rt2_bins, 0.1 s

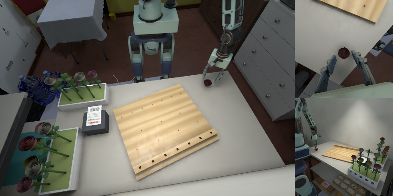R 360 348 858, 0 0 -100, -55 -84 -1, 62. Base. Camera 904 -18 1524, -53 -3 -85, 2 100 -5

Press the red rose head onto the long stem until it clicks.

0 128 128 121 128 128 128 141 128 128 128
